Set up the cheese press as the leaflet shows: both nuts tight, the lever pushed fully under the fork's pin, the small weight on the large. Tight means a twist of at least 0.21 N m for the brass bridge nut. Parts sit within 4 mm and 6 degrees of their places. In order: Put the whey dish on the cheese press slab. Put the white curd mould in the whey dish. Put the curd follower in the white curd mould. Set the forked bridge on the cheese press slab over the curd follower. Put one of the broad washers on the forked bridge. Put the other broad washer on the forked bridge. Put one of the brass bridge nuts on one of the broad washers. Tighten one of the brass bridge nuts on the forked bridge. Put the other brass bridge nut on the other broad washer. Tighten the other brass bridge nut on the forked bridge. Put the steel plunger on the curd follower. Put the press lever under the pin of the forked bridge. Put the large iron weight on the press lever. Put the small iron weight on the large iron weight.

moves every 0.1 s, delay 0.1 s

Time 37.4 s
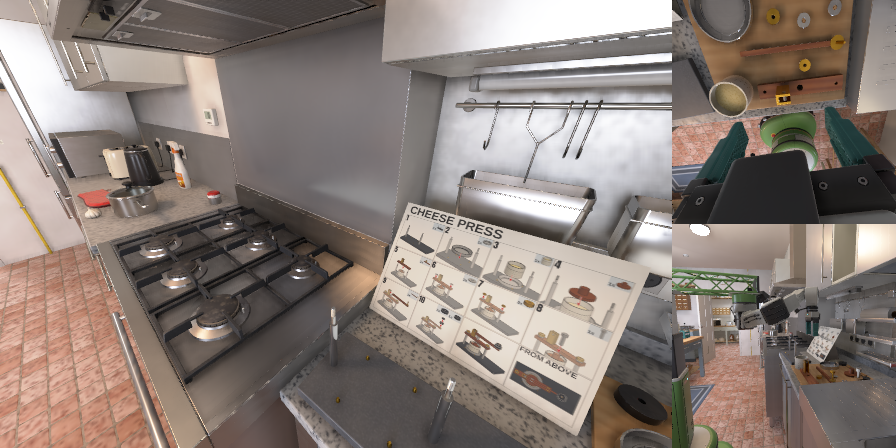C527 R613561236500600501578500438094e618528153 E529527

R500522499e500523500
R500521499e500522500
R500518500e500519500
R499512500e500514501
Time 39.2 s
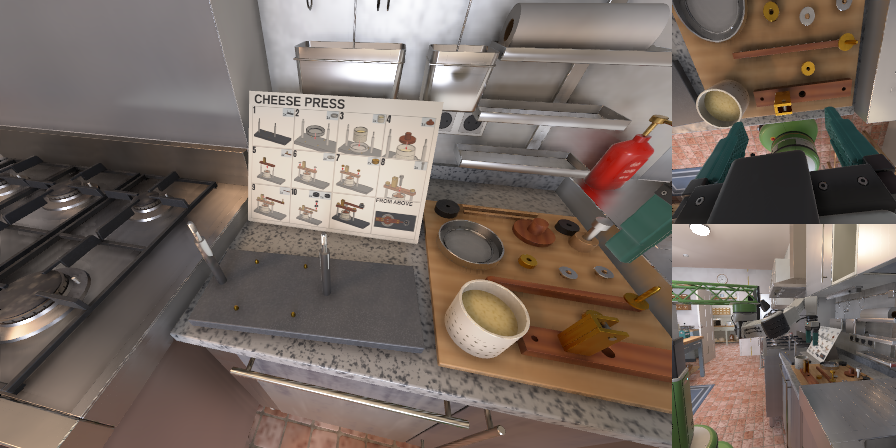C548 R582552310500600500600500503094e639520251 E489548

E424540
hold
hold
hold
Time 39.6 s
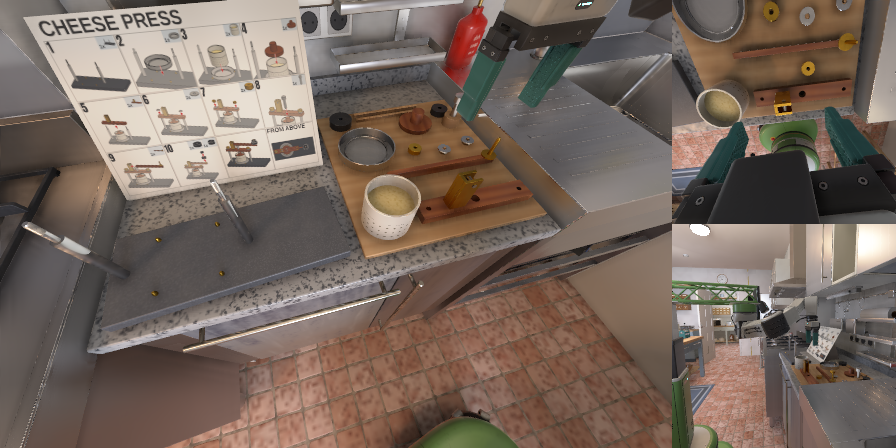C558 R553549334500600500594500534094e626517296 E471558

hold
hold
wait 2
E507496
E526484
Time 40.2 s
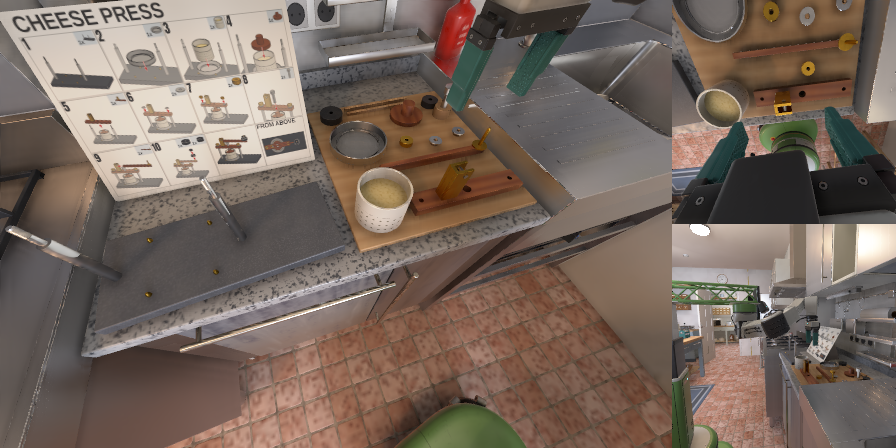C558 R552549335500600500594500535094e625517297 E470558

E550469
E563461
E554466
hold
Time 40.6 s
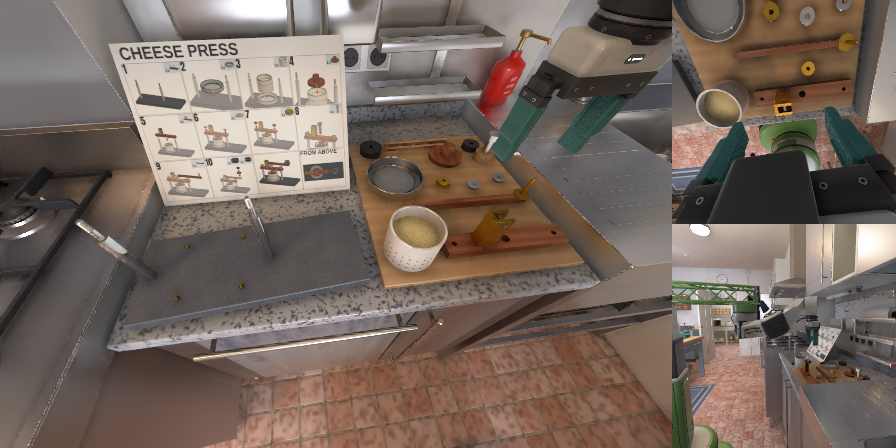C550 R573552319500600500599500513094e636519266 E483550

hold
hold
hold
hold
hold
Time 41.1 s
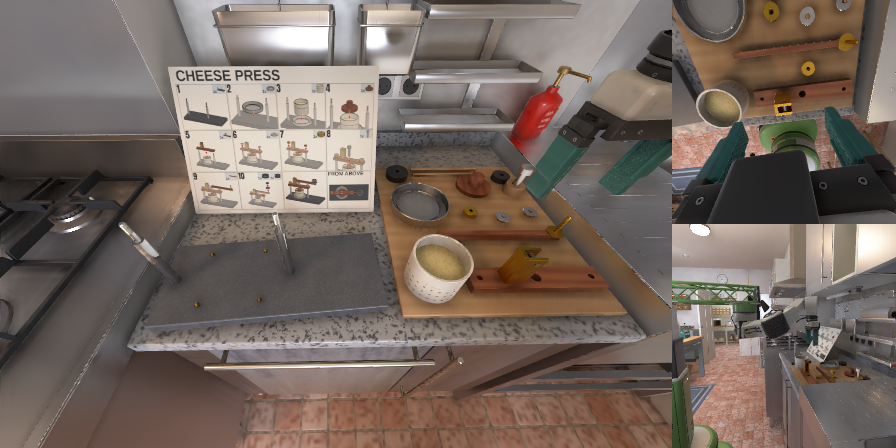C548 R578552315500600500600500508094e638520258 E486548

hold
R499492500500499500460e499486497
R497486502500498500460e497472496
R492485506500494500460e493468501
R486491510500489500500e490472507
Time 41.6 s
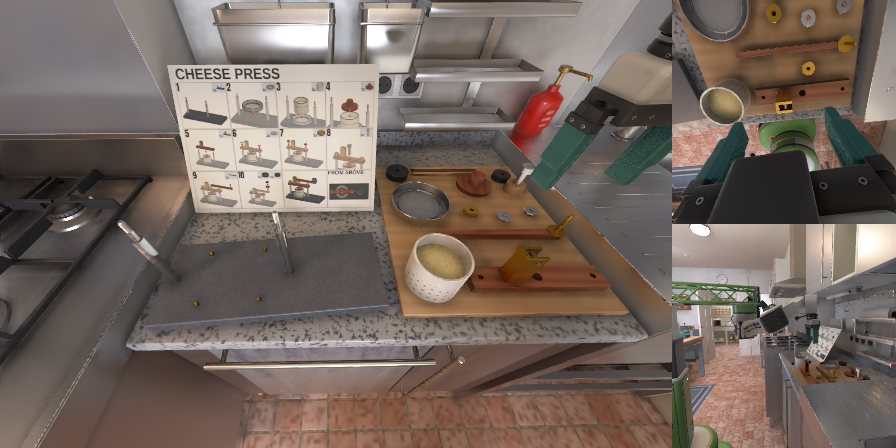C548 R576547316500600500599500513094e636511258 E486548

R481502513500485500500e487477512
R479511516500482500460e487488517
R478517517500481500460e487504524
R477519517501481500460e488513526
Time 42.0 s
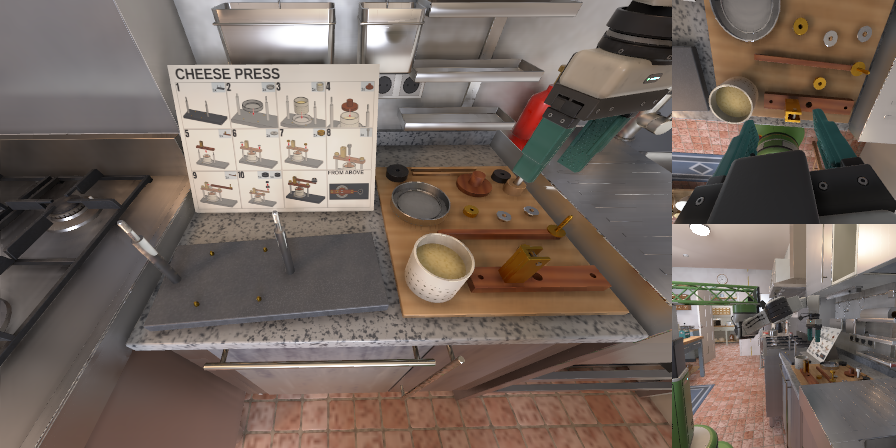C548 R568551322500600500593500537058e631505265 E486548

R477520517501481500460e487515526
R477520517500482500500
R477520517500482500500
R477520517500481500500
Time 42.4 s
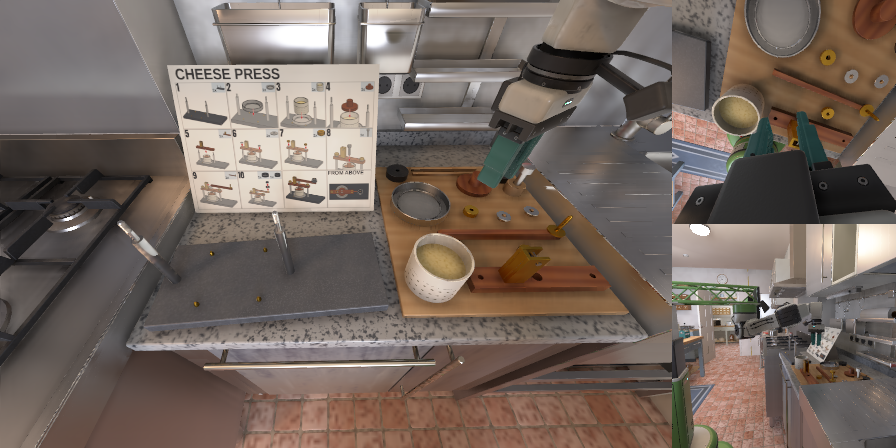C548 R558559329500600500580500560022e624512276 E486548

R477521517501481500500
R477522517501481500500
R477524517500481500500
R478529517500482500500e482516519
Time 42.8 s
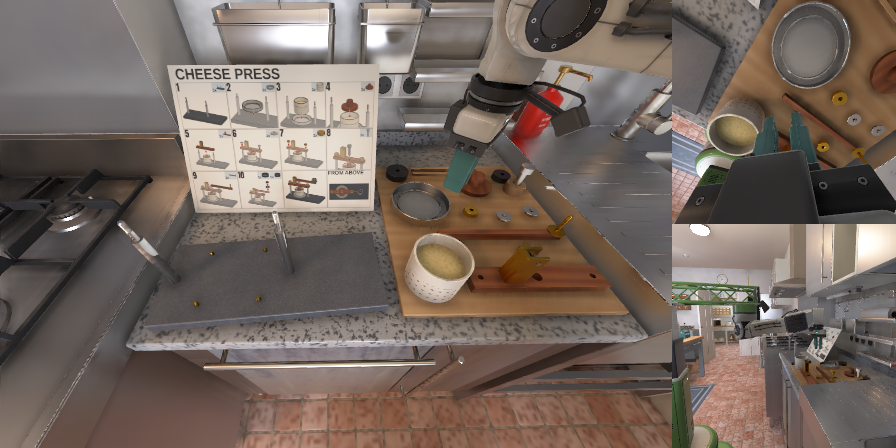C548 R548569336500600500560500580018e617519286 E486548

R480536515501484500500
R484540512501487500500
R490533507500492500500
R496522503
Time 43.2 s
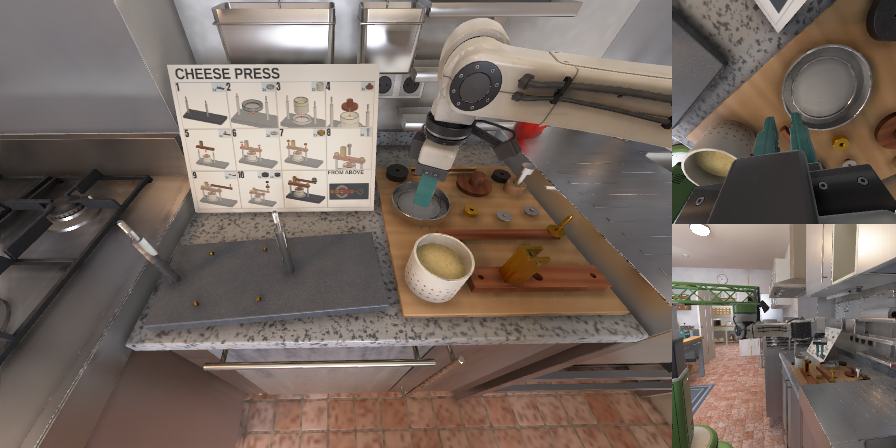C548 R541584341500600500543500590018e611528291 E486548

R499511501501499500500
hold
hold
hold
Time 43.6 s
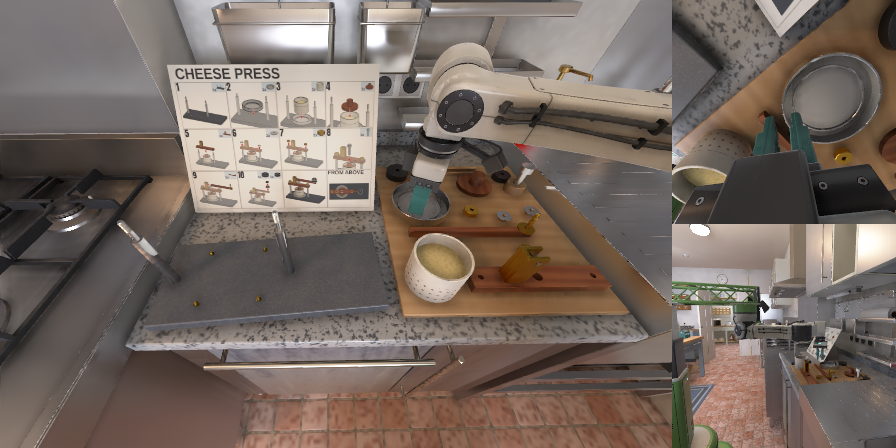C548 R541587342500600500542499591018e611530292 E486548

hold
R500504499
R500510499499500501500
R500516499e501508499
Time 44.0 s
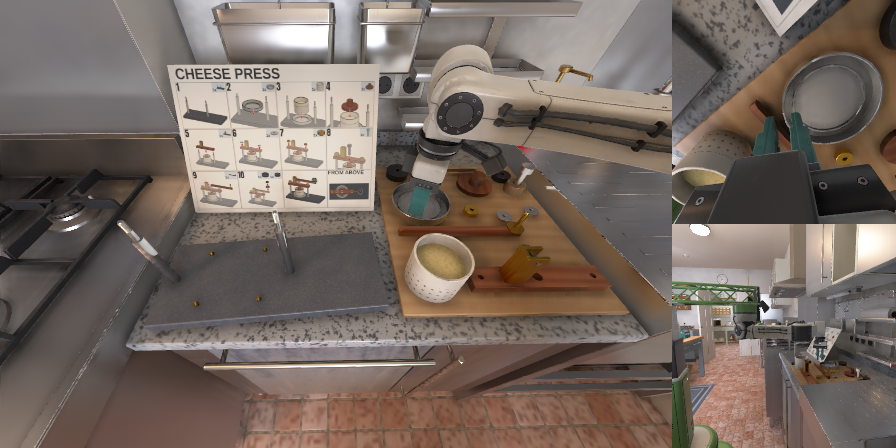C548 R541589341500600500542500591018e611532292 E486548

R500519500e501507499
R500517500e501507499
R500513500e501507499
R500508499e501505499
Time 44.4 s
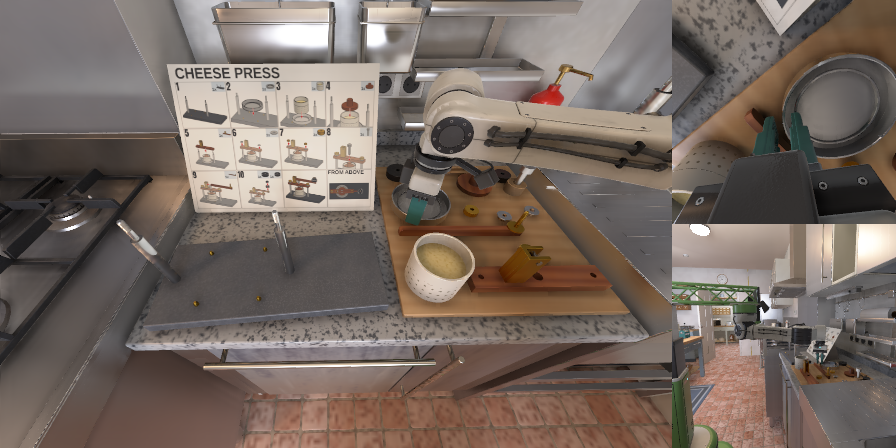C548 R541594342499600500542501591018e611533292 E486548

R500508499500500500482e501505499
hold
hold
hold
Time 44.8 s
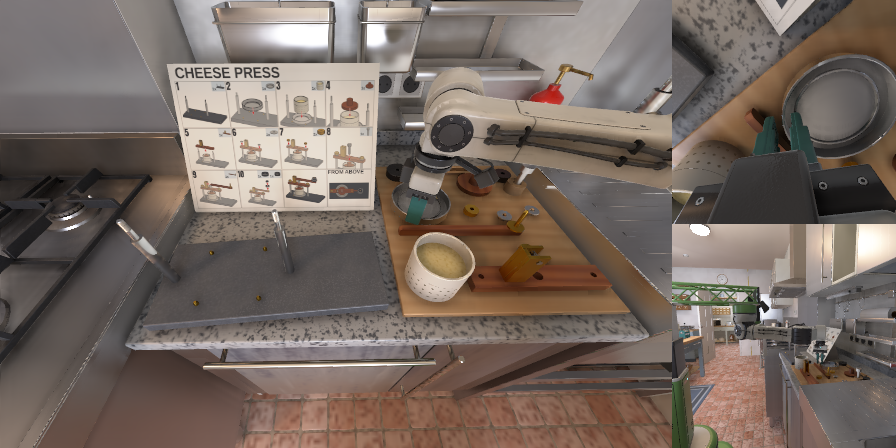C548 R540594342499600499542501591013e611533292 E486548

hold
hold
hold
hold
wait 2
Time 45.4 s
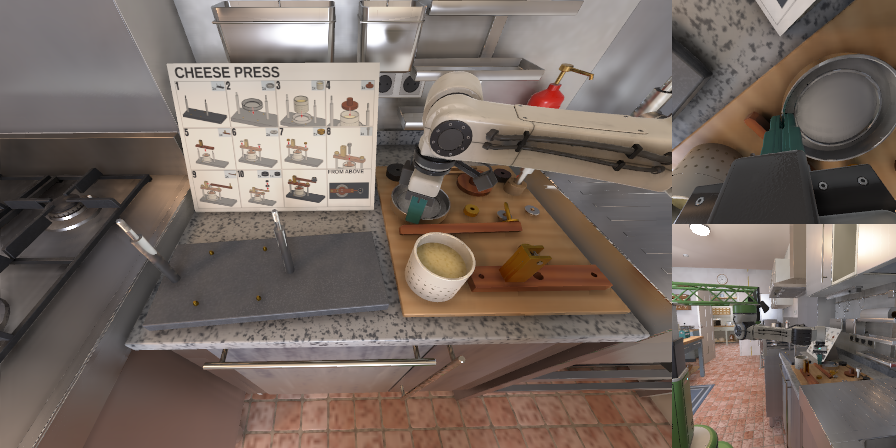C548 R541595342499600500543500590004e611534291 E486548

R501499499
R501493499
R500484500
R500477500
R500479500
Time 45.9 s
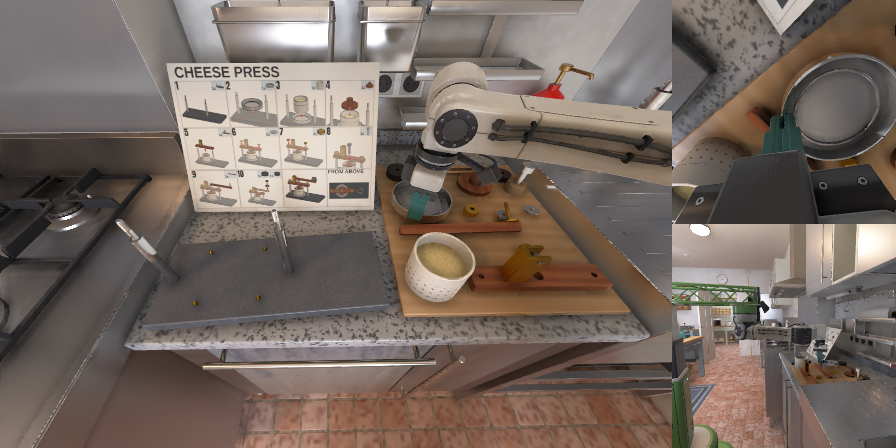C548 R541590341499600499542501591004e611531291 E486548

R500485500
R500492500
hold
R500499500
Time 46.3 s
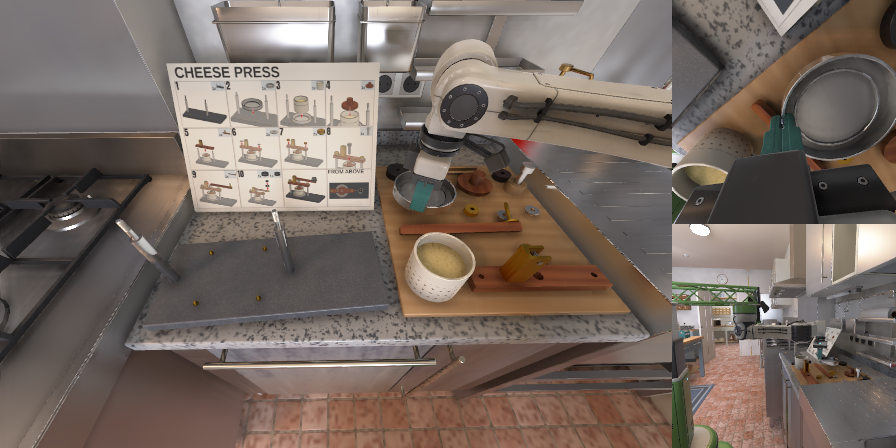C548 R541586341499600499542501591004e611529291 E486548

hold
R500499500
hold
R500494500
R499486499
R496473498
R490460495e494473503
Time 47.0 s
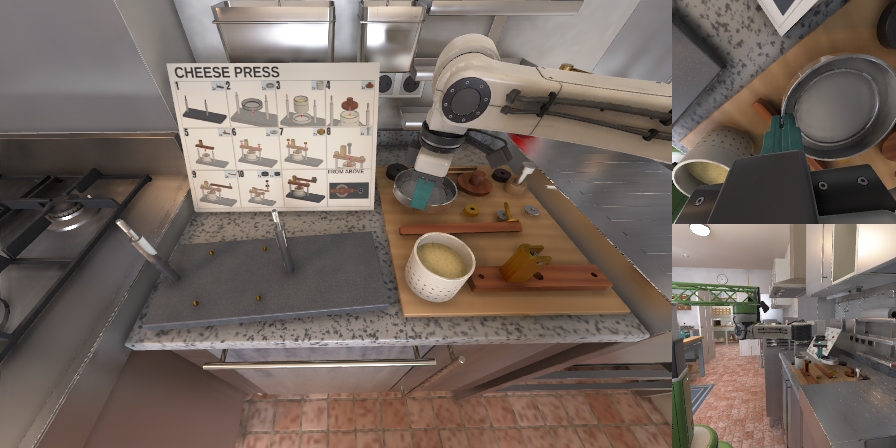C548 R540582341499600499543501590004e611527291 E486548

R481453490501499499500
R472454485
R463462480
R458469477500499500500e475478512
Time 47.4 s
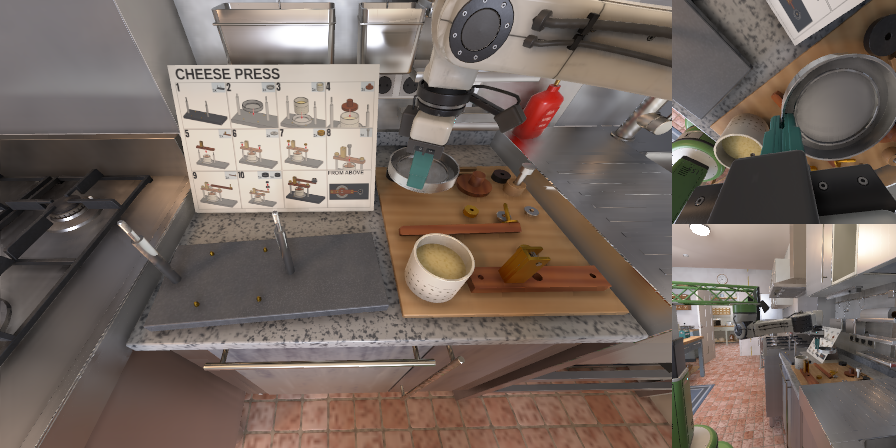C548 R531565336500600500542500591004e604515295 E486548

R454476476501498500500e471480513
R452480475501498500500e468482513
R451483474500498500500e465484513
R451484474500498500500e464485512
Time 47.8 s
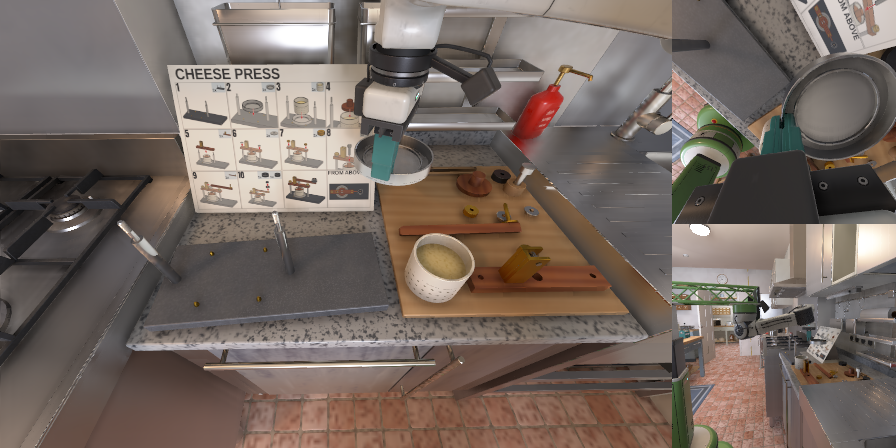C548 R512555326500600501540499592004e591507300 E486548

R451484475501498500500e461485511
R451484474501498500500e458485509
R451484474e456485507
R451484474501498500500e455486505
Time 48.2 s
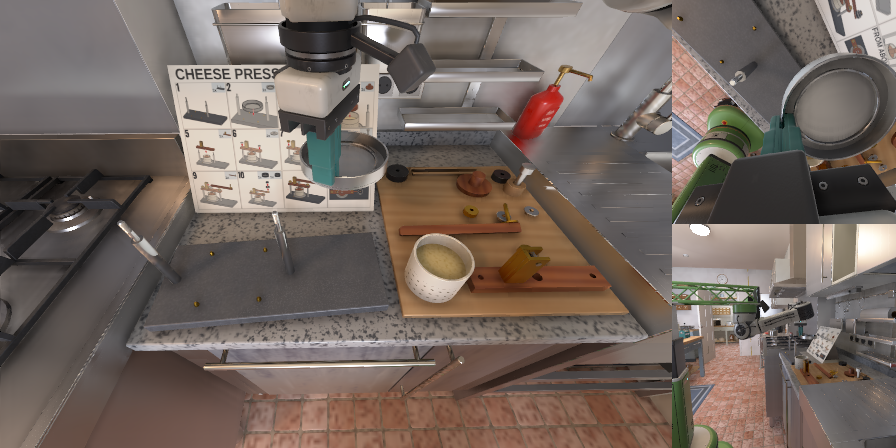C548 R491549314500600501537499593004e573501304 E486548

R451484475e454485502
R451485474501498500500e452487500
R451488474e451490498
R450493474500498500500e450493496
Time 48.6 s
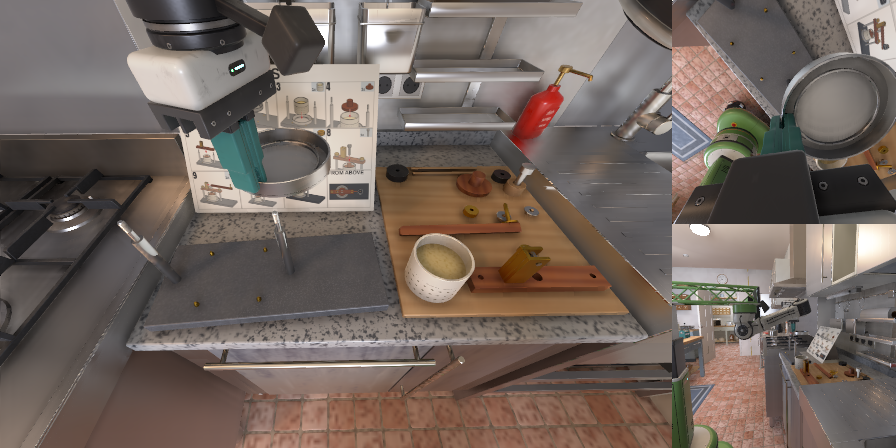C548 R470543303501600502535498594004e552496304 E486548

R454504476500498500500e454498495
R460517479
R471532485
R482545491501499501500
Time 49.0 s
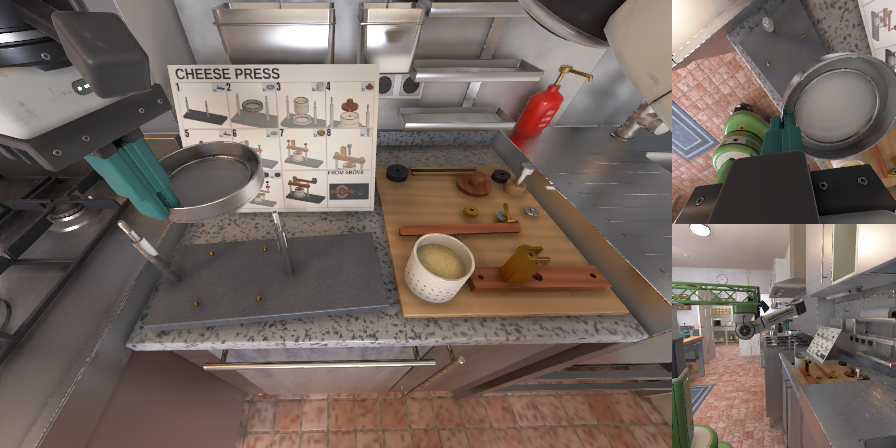C548 R452546294501600502533498594004e535499303 E486548

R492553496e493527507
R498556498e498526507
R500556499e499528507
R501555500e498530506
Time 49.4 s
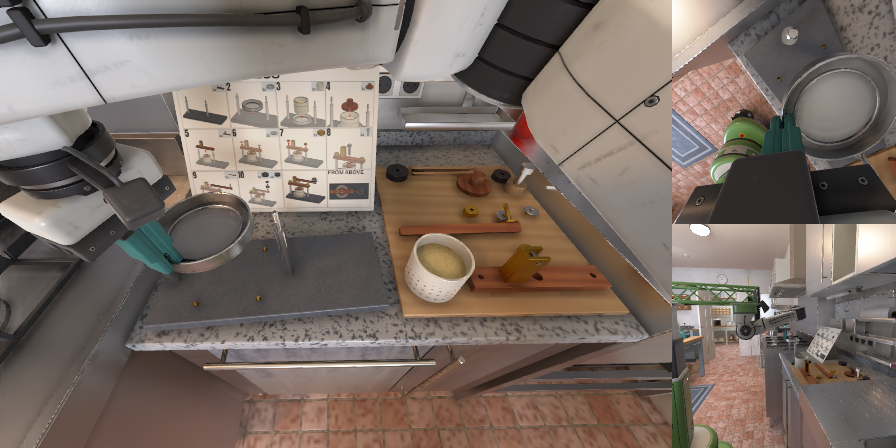C548 R448569292500600502532498595004e533511306 E486548

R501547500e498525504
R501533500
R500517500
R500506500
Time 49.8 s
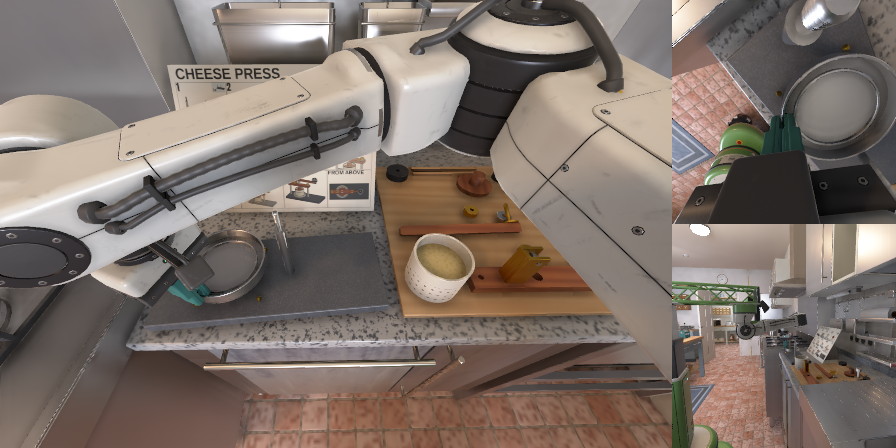C548 R448587292500600502532498595004e532519307 E486548

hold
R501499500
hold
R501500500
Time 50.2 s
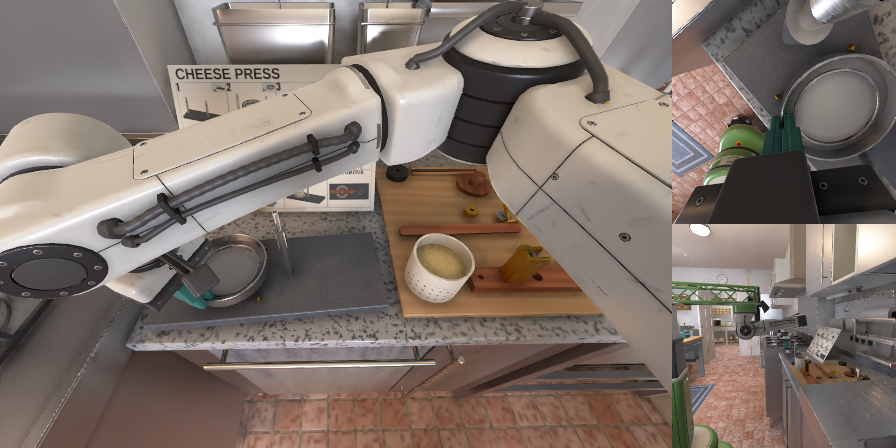C548 R449588292500600502532498595004e533519307 E486548

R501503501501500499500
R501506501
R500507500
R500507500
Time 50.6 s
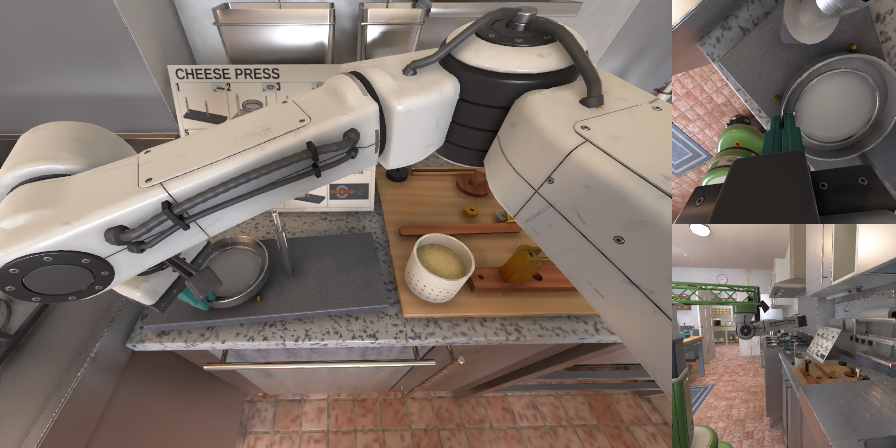C548 R449590292501600502532497595004e532521307 E486548

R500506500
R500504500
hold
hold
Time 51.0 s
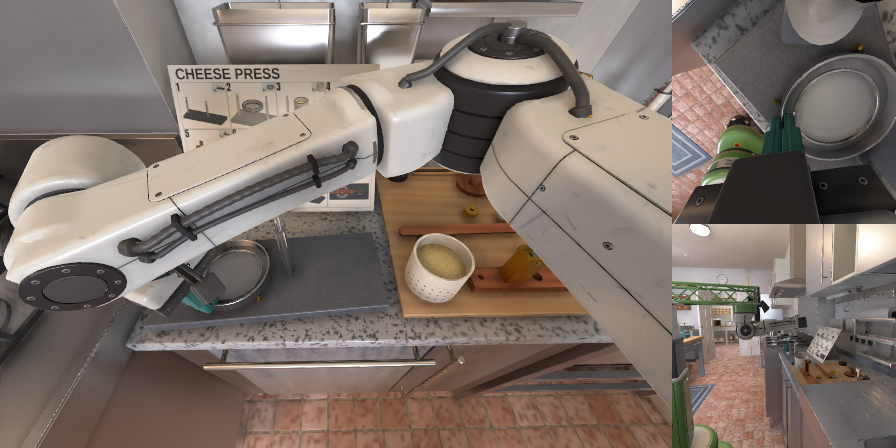C548 R449593292501600503532497595004e532522307 E486548

hold
R501500500500500500512
hold
hold
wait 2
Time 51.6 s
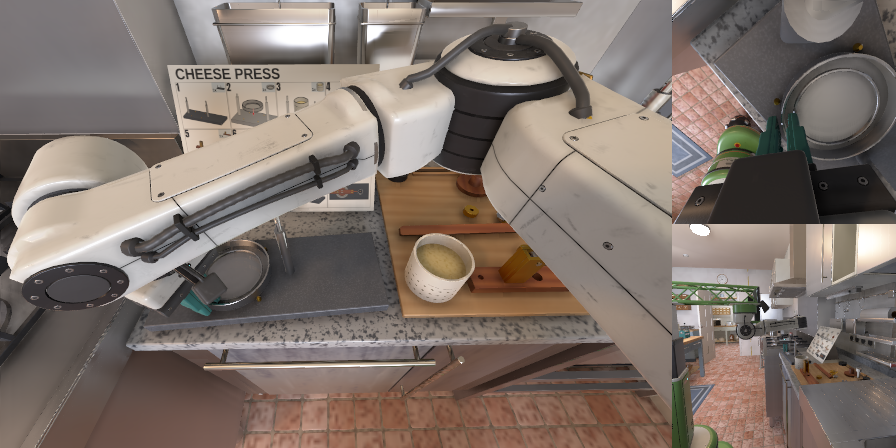C548 R449593292501600502532498595016e532522307 E486548

hold
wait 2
R501491500500501500506
R503481499
R511468497500504500500e511479500
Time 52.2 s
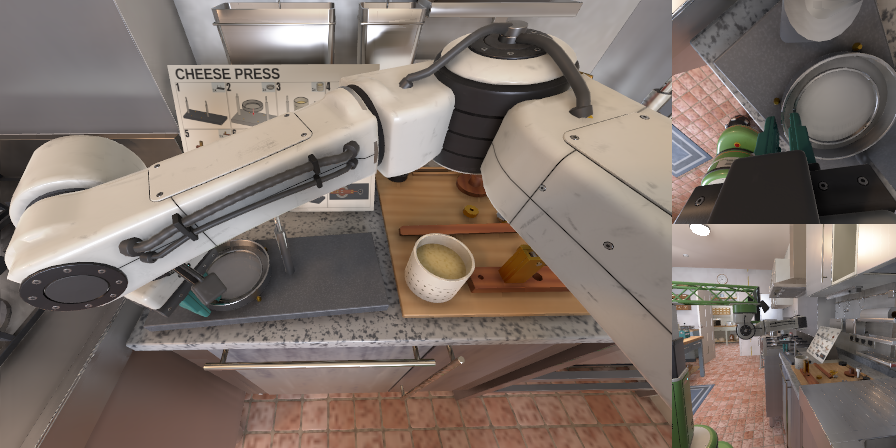C548 R449590292501600503533497594016e533520307 E486548

R522461494500508500500e521472500
R535464492500513500500e534473501
R545474492499517500500e543479501
R551484493499519500500e549484500
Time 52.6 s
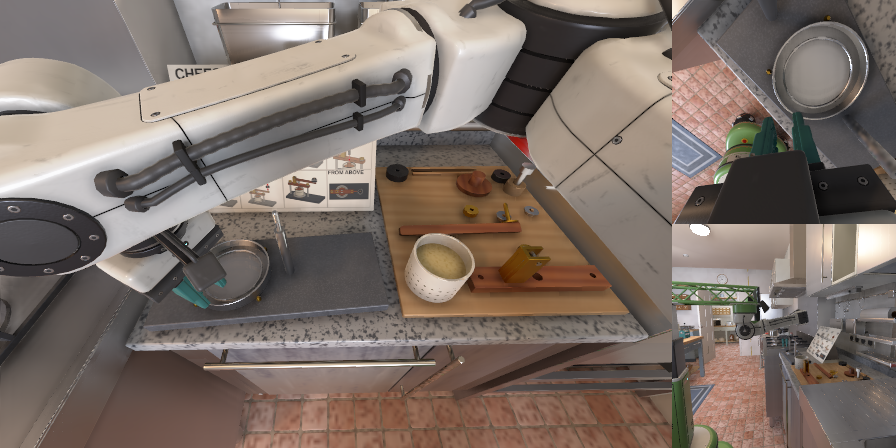C548 R460576290501600503546497589022e546510308 E486548

R553492495499520500500e552488498
R553498498499520500500e552491495
R552500502500520500500
R551501505500520500500
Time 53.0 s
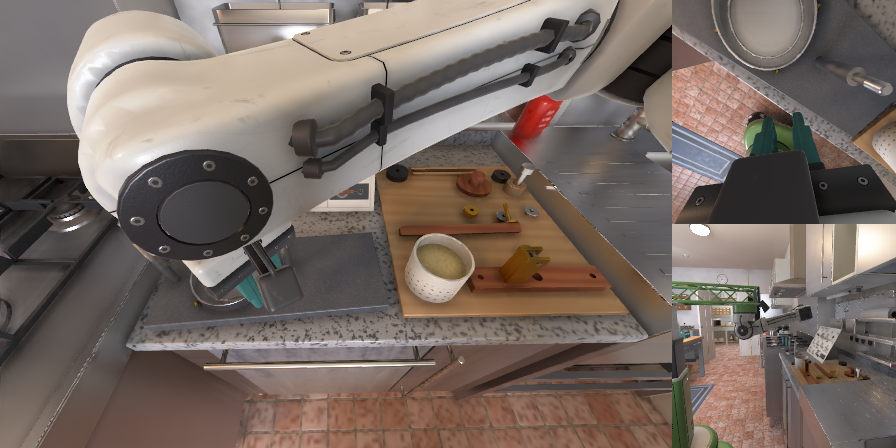C548 R482573288501600502569498572022e568505306 E486548

R551500508499520500500
R550500511499520500500
R550500514499519500500e552496478
R549500517500519500500
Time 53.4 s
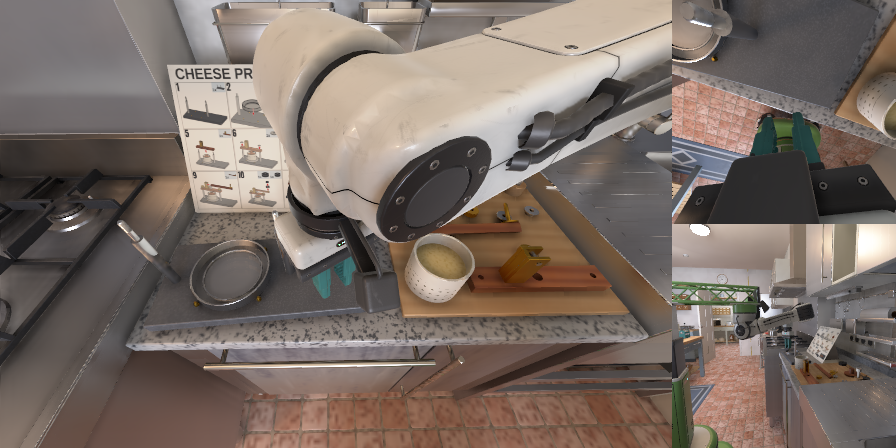C548 R504573293500600501587499549022e591505299 E486548

R548500520500520500500
R546501523500519500500
R543501524499518500500
R534500520500514500500
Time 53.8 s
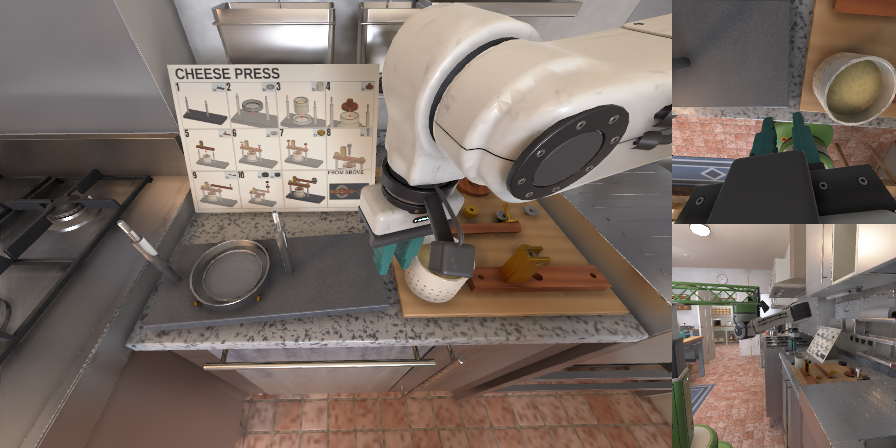C548 R524573302500600501597500522022e610506288 E486548

R522500514500509500500e514498487
R510500507500505500500
R503500502
hold
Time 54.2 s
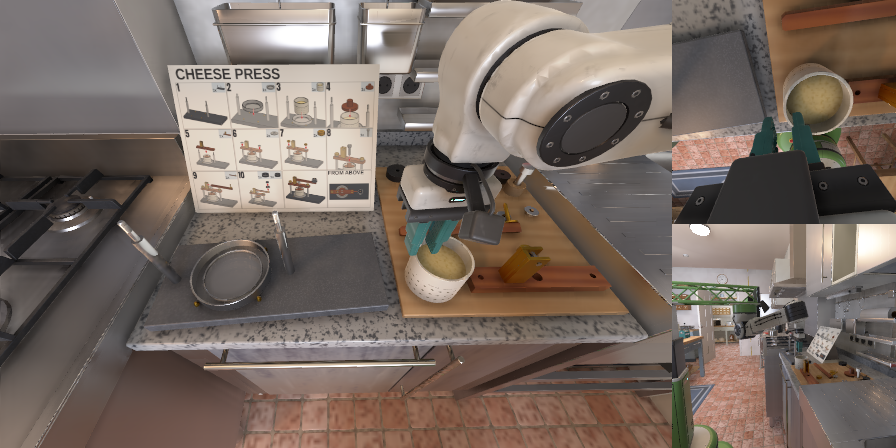C548 R532574307500600500599500510022e614506284 E486548

hold
hold
hold
R499499500
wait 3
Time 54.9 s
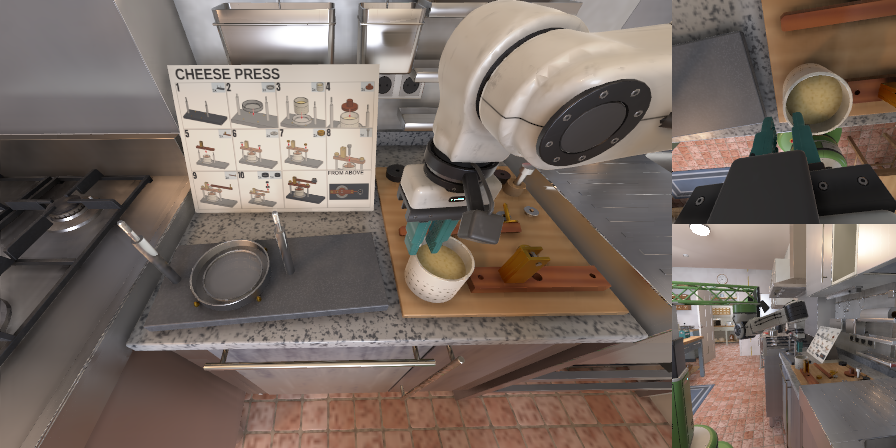C548 R531574307500600500599500510022e614506285 E486548

R501506500
R501513500500499499500
R501520499
R500523500
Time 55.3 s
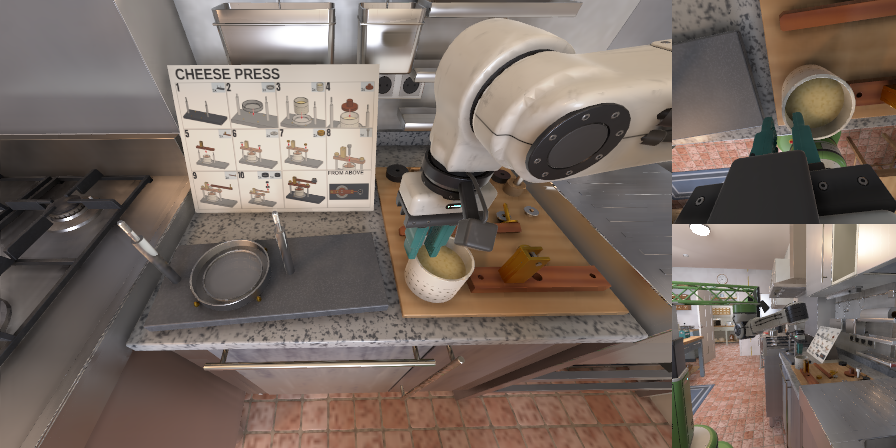C548 R532579307501600500599499511022e614509286 E486548

R500521500
R500516500
R500508500
hold
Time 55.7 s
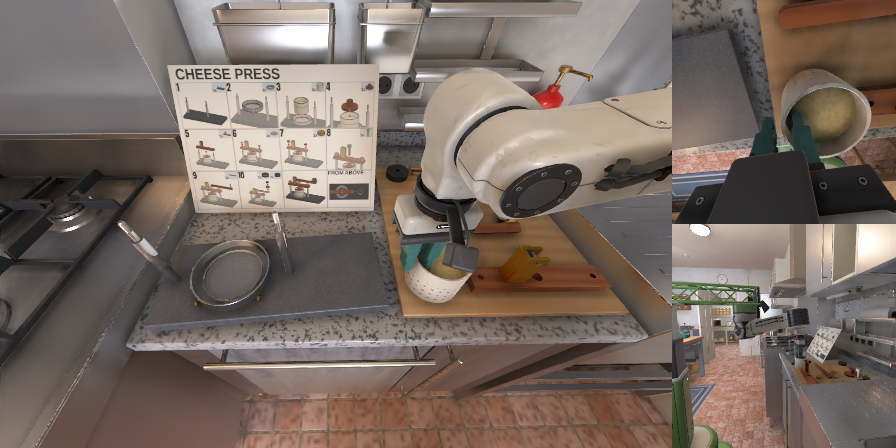C548 R532586307501600500599499511022e614513287 E486548

hold
R500500499500500500478
hold
hold
hold
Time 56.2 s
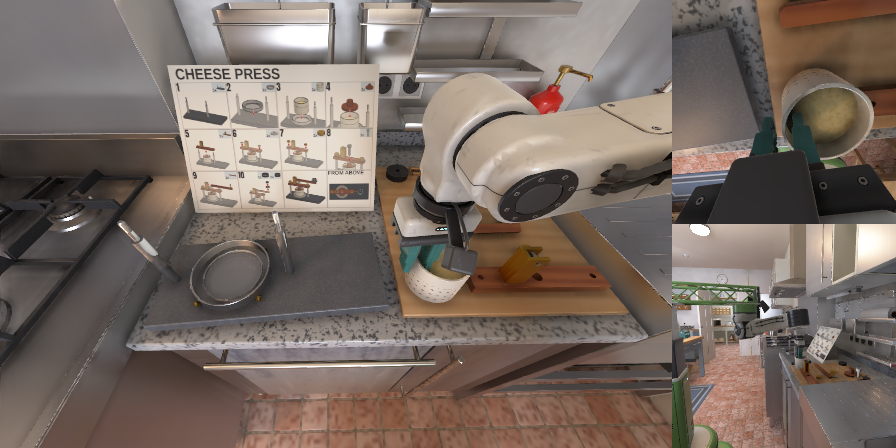C548 R532586307501600500599499511022e614513287 E486548

hold
hold
hold
hold
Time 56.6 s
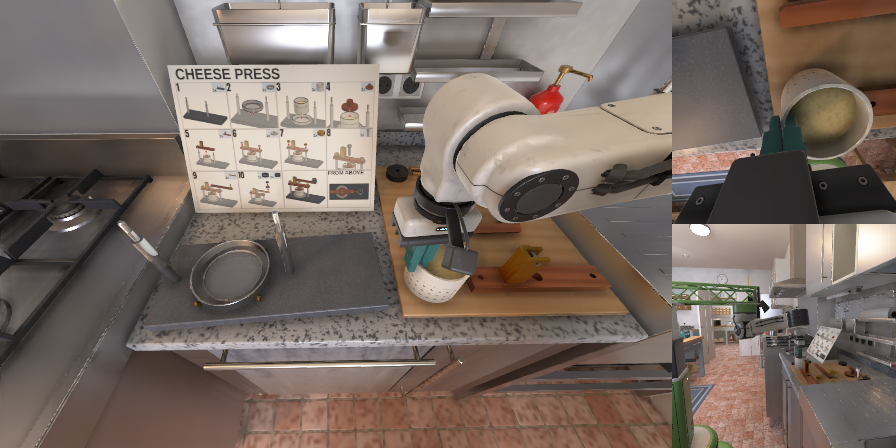C548 R532586307500600500599500511006e614514287 E486548

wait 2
R500492500
R498482500500499500500
R494467500501497500500e494477498
R487455499501495500500e489470500
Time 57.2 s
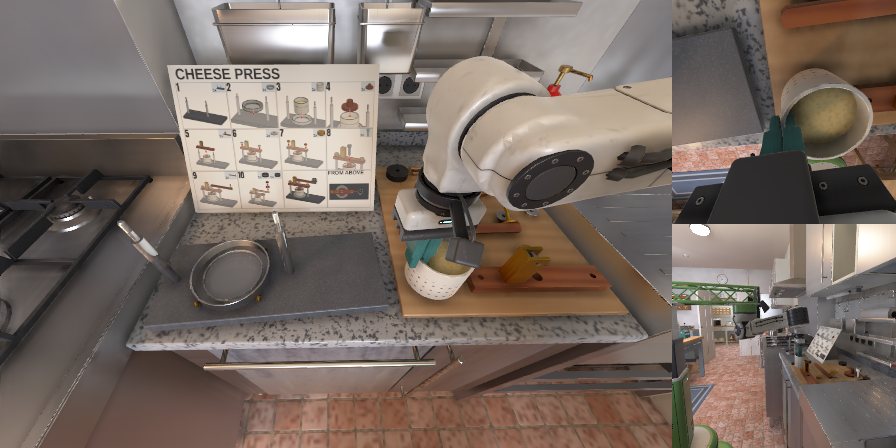C548 R531579307500600500599500513006e614509286 E486548

R479451497500492499500e482470505
R472454497500489499500e474474510
R465458496500486499500e468477514
R460461495500484500500e465491520
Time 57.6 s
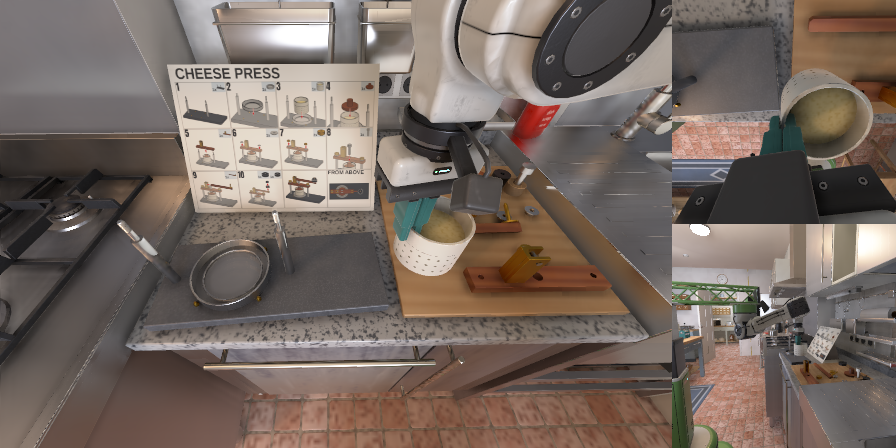C548 R519560305500600500596500528006e604498290 E486548

R457465495500483500500e462501524
R457468495500483500500e457498522
R455469495500482499500e454490517
R454471494501482500500e452488513
